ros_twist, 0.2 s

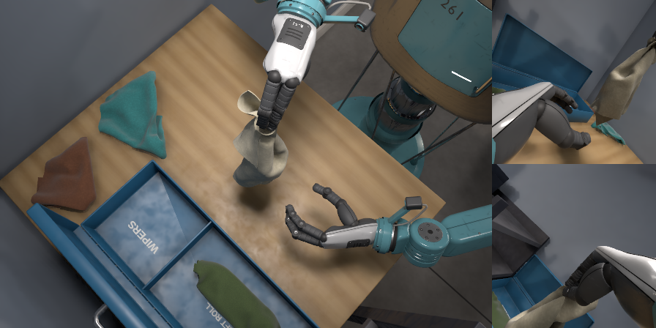R 532 -103 1248, 60 24 -76, 71 29 64, 0, tips 15 31 124, 18 45 123, 5 46 125. L 519 -5 1010, -9 -97 -24, -99 11 -8, 53, tips 15 -13 124, 21 -81 126, 4 -81 125. Base. Camera 716 22 1773, -21 -20 -96, -70 72 1

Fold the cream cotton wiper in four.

right_twist: {linear: {x: -0.004, y: 0.015, z: 0.012}, angular: {x: 0.00, y: 0.00, z: 0.00}}
right_gripper: {position: 0.000}
right_thumb: {thumb_x: 0.000, thumb_y: 0.000, thumb_z: 0.000}
right_index: {index_x: 0.000, index_y: 0.000, index_z: 0.000}
right_middle: {middle_x: 0.000, middle_y: 0.000, middle_z: 0.000}
left_twist: {linear: {x: 0.007, y: -0.031, z: -0.007}, angular: {x: -0.51, y: 0.23, z: 0.13}}
left_gripper: {position: 0.053}
left_thumb: {thumb_x: 0.000, thumb_y: 0.000, thumb_z: 0.000}
left_index: {index_x: 0.000, index_y: 0.000, index_z: 0.000}
left_middle: {middle_x: 0.000, middle_y: 0.000, middle_z: 0.000}
cmd_vel: {linear: {x: 0.000, y: 0.000}, angular: {z: 0.00}}
